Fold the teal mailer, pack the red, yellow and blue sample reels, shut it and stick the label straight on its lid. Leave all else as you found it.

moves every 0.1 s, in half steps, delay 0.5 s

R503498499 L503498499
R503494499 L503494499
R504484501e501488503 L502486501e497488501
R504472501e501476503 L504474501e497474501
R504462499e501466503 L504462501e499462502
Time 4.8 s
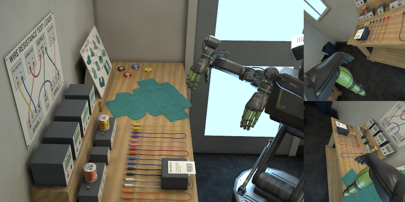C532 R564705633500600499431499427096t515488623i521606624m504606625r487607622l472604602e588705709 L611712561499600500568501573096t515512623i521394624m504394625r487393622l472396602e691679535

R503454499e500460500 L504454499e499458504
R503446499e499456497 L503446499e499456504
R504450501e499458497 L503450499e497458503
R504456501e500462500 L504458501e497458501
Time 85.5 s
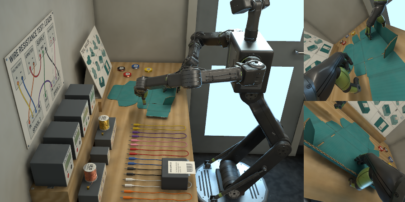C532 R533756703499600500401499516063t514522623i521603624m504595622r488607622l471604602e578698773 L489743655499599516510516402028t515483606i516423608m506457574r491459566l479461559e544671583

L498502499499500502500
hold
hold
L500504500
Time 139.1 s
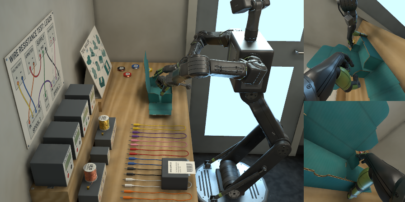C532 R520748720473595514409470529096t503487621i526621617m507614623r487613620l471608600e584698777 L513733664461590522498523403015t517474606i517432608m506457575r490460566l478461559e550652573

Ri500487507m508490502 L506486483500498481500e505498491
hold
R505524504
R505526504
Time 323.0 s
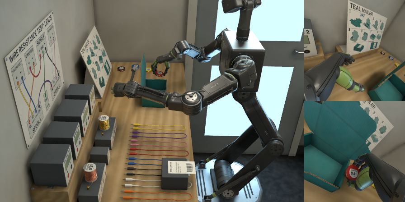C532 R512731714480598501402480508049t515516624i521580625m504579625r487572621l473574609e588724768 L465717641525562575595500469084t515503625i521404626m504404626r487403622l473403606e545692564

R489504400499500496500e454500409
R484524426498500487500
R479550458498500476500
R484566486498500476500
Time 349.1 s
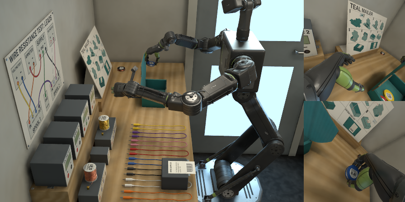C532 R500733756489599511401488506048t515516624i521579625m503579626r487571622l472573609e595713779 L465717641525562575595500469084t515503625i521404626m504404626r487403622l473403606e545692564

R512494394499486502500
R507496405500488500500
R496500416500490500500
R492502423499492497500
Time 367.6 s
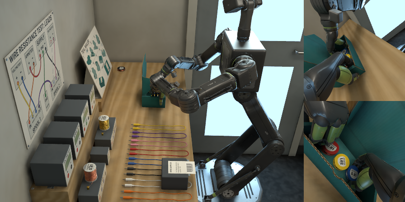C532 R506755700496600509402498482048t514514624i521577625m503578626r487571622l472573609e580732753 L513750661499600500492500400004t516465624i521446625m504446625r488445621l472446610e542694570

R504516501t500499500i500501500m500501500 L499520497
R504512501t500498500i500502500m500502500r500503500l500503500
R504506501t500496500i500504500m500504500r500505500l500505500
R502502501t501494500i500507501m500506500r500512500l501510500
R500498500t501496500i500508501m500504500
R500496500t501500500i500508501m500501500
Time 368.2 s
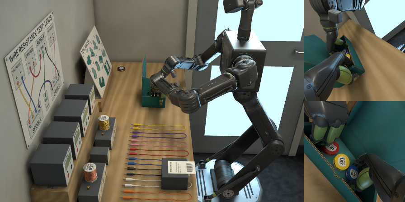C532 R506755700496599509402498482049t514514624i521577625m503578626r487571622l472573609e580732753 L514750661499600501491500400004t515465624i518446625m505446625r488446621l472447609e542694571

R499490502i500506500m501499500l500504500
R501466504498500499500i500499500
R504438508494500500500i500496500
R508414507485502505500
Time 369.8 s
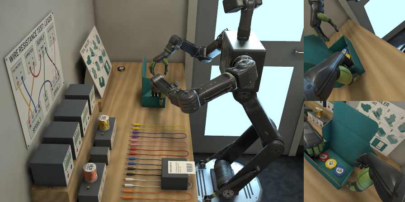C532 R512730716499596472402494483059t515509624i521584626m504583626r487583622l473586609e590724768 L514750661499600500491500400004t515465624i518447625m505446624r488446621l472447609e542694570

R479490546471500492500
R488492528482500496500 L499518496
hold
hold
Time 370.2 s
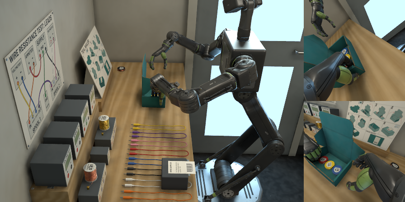C532 R511726728506587450401497483059t515509624i521584626m504583626r487583622l473586609e596722773 L514750661499600500491500400004t515465624i518447625m505446624r488446621l472447609e542694570

hold
R466496494495500496500t500489501i500512500m500512500r500513500l500508498
R430492494489500494500t500488501m500513500l500509498
R415490493489500496500t500490500
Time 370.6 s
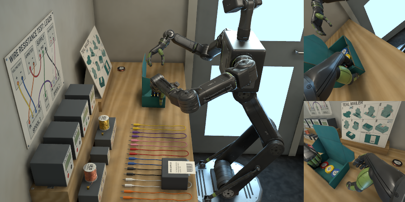C532 R508724736509576436401498483059t515509624i521584626m504583626r487583622l473586609e594722772 L514750661499600500491500400004t515465624i518447625m505446624r488446621l472447609e542694570

R416492491489500496500l500504498
R412496490487500495500
R409500487484502496500i500501500
R418506481487502500500l500500501
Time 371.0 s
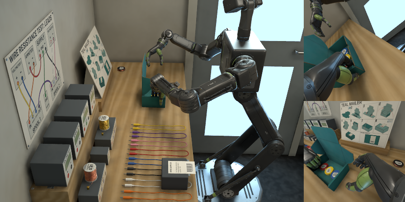C532 R503724735510574434401499483072t515503625i521591626m504590626r487590622l473591608e592722771 L514750661499600500491500400004t515465624i518447625m505446624r488446621l472447609e542694570

R434512476492502499500l500498501
R458516462l499500500
R487516453l499501499
R515512465
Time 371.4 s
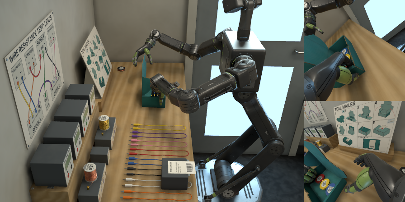C532 R484722733514567427402501483084t515497625i521596626m504596626r487596622l473597606e573717764 L514750661499600500491500400004t515465624i518447625m505446624r488446621l472447609e542694570

R536506483500500500500
R544502495
R545500493
R541500487
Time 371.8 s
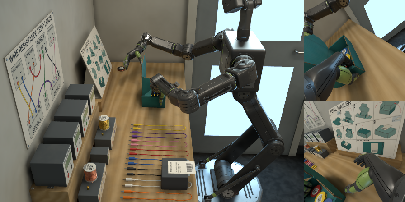C532 R472725726514562423401501483084t515497625i521597626m504596626r487596622l473594608e561713756 L513750661499600500491500400004t515465624i518447625m505446624r488446621l472447609e542694570

R538498482
R532498475t503496499
R527498473
R515498482t505495499
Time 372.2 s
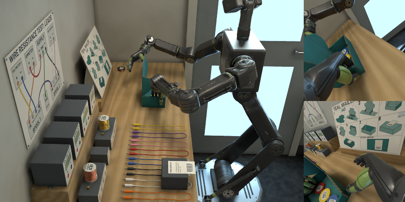C532 R479726723513562423401501483082t515499625i521597626m504596626r487596622l473594607e567719757 L513750661499600500491500400004t515465624i518447625m505446624r488446621l472447609e542694570

R507498492
Rt505496500
hold
hold
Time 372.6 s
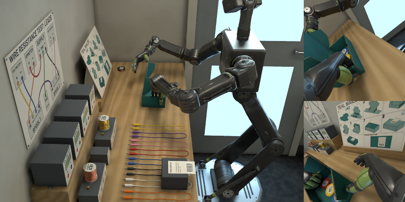C532 R487726719514562423401501483082t512500625i521597626m504596626r487596622l473594607e574724759 L513750661499600500491500400004t515465624i518447625m505446624r488446621l472447609e542694570

hold
R509498486500502500500t501505500i500496500m500496500r500495500l500494502
R520498475500504500500t500505500
R518498468t500505500m500496500r500495500l500494501
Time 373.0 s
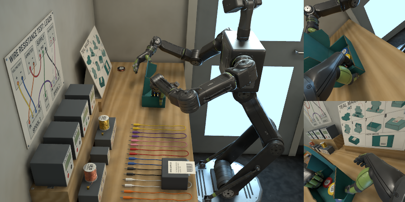C532 R488726718514562423401501483085t515497624i521597626m504596626r487596622l473594607e575725759 L513750661499600500491500400004t515465624i518447625m505446624r488446621l472447609e542694571

R510498465t500505500i500497500m500495500r500495500l499499499
R503498463t501505500i500497500r500495500l499501499
R498498463t501505500i500496500m500495500r500495500l499503498
R493496466t501505500m500495499r500495500l499503498
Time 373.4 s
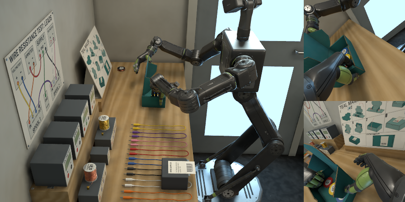C532 R489726716513562423401501484081t515498624i521594626m504594626r487593622l473589609e576725759 L513750661499600500491500400004t515465624i518447625m505446624r488446621l472447609e542694571

R490496469t501500501i500497500m500495500r500495500l499504498
R487496476i500496500m500495500r500495500l499508498
R486498480t502499500m500495500r500495500
R488498485t502498500i500496500m500495500r500495500
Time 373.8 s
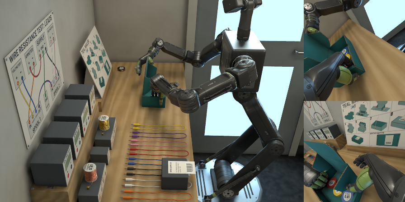C532 R491726710513562423401501484070t514505624i521590626m504589626r487587622l473582611e578727758 L513750661499600500491500400004t515465624i518447625m505446624r488446621l472447609e542694571

R491498490i500496500m500495500r500495500
R490498492i500496500m500495500r500495500
R491500495i500496500m500495500r500495500
R495500496t501500500i500495500m500495500r500495500
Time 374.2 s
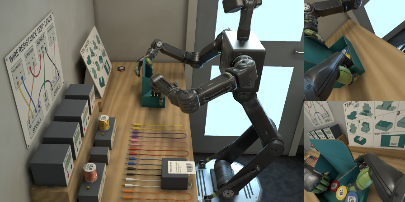C532 R489725704513562423401501484065t513504625i521586626m504582625r487581622l473586610e575728755 L513750661499600500491500400004t515465624i518447625m505446624r488446621l472447609e542694571

R497498497t501500500i500495500m500495500r500495500
Ri500495500m500495500r500495500
Ri500494500m500495500r500495500
Ri500494500m500495500r500495500
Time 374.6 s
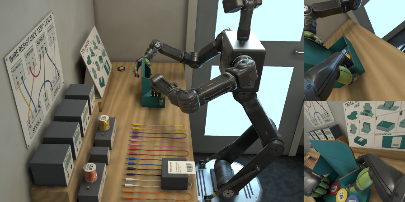C532 R486725702513562423401501484062t514501624i521581626m504576625r487575622l472590609e573727753 L513750661499600500492500400004t515465624i518447625m505446624r488446621l472447609e542694571

Ri500494500m500495500r500495500
Ri500494500m500495500r500495500
R503500499i500494500m500495500r500495500
Ri500494500m500495500r500495500
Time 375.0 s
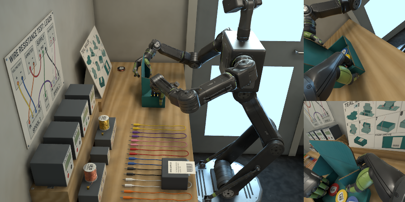C532 R486725702513562423401501484057t514500624i521575626m504570625r487568622l472590609e572727753 L513750661499600500492500400003t515465624i518447625m505446624r488446621l472447609e542694571

R504498499i500494500m500495500r500495500
R504498499i500493500m500495500r500495500
R504498499i500493500m500495500r500494500
R504498499i500493500m500495500r500494500
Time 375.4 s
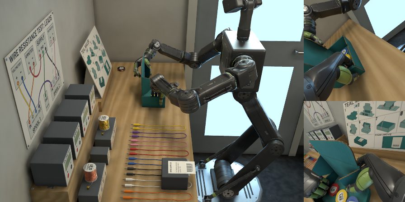C532 R486725702513562423401501484050t514500624i521567626m504563625r487562622l472590609e572727753 L513750661499600500492500400003t515465624i518447625m505446624r488446621l472447609e542694571

R506500500i500493499m500495499
R504500499t501505500i500497498m500500499r500497500
Rt501514500i500495497m500499498
Rt501522500i500491496m500497498
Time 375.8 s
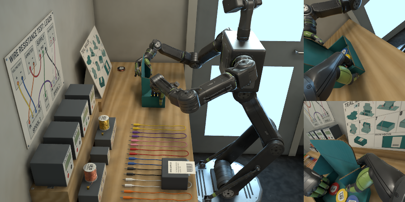C532 R487725702513562423401501485044t514500624i521560626m504558626r487557622l472590609e573727753 L513750661499600500492500400003t515465624i518447625m505446624r488446621l472447609e542694571

Rt501520500i499489496l501499500
Rt501520498i499484495m500489498r500497500
Rt500516497i498480493m500489497
Rt500515496i498481493m501490497l500498500
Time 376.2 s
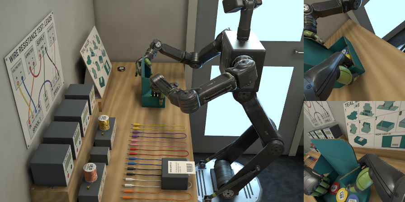C532 R488725703513562423401501485037t514502624i521555625m504553625r487551622l472590609e574728754 L513750661499600500492500400003t515465624i518446625m505446624r488446621l472447609e542694571

Rt500512497
Rt500520494i498485492m501495498
R505498498l500498500
Rt500516496i499489495m499496498l500499500
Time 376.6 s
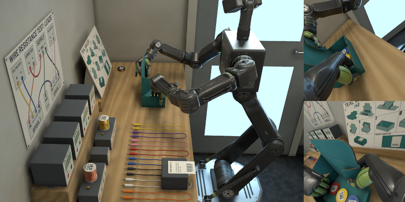C532 R487726703512562423401501485009t516523624i521548624m504547623r487549622l473589609e574728754 L513750661499600500491500400004t515465624i518447625m505446624r488446621l472447609e542694571

R507498498t500505499i500496498m499498499
R510498497t500498500i500501500m500501499r500501500l500502500
R510498497t500496500i500502501m500503500r500504500
R507498498t500494500i500503500m501505500r500506500l500506499
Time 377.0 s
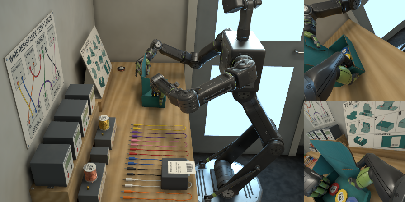C532 R487725703512562423401501485004t515524624i520544623m506543623r487547622l473587609e574728754 L513750661498600500491500400004t515465624i518447625m505446624r488446621l472446609e542694571

R506498500t500487500i501526501m502525502r499525501l500511496
R506498502t500488500i500526500m501525501r500520501l500507498
R506496508t500490500i500523498m499517501r500512500l501500500
R505494515t500495500i500508499m498507500r501504499l500496502
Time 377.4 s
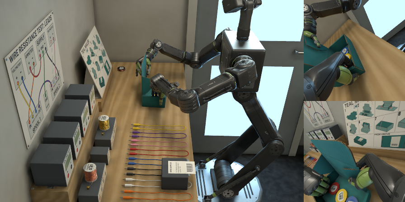C532 R488725703512562423401501485008t516523624i521547624m506545623r487548622l472587609e574728754 L513750661498600500491500400004t515465624i518447625m505446624r488446621l472446610e542694571

R506492524i500500501m497502501r500503499l500494502
R506492532t500501500i500497501l500492502
R504492542t500503500l500492501
R501490549t500505501l500491500
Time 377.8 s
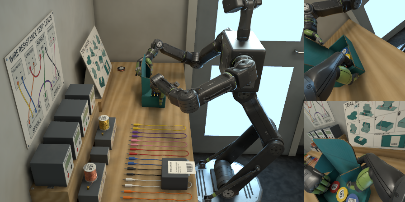C532 R489725704513562423401501485046t515509624i521570625m508569625r487569623l472595607e575728755 L513750661499600500491500400004t515465624i518447625m505446624r488446621l472446610e542694571

R499486557t500506500
R499486563t500508500l500493500
R504486565t500509500l500495500
R513486564501500503500t500509500
